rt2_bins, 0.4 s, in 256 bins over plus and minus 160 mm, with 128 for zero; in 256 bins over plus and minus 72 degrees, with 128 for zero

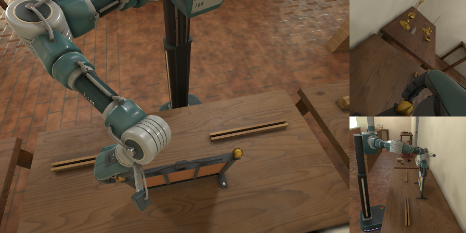R 474 -493 279, 0 -1 -100, -36 -93 1, 31, tips 15 23 125, 24 69 126, 6 71 126, -10 43 56, -22 42 51. Base. Camera 639 -394 775, -45 21 -87, 47 88 -3

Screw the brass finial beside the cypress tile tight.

0 128 129 127 129 128 208 170 128 129 128 128 129 128 128 127 128 128 126 132 128 126 132 128 128 128
